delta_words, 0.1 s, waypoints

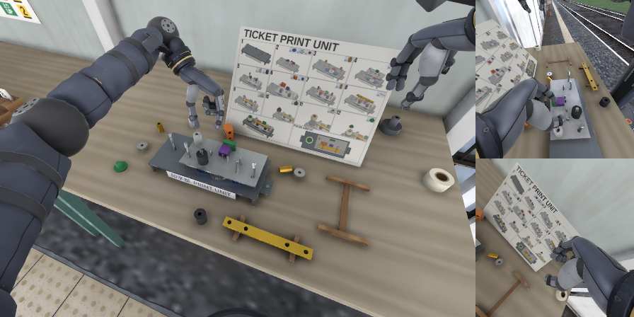R 286 239 347, 0 100 0, 9 0 100, 36, tips 15 21 125, 23 72 125, 6 73 125, -10 40 66, -21 39 59. L -81 386 429, -6 87 -49, -99 0 11, 19, tips 15 -23 125, 15 -71 125, 6 -43 74, -10 -40 66, -21 -39 60. Base. Head 0 50. Camera 1374, -1 77 64, 100 1 0

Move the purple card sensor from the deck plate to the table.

R right 0 open 1t500499500m500500500r500500500l499500499 L right 20 up 6 near 12 tipaway 2 cw 9 close 1t500500500i500500500m500500500r500500500l500500500 B500500500 E502498
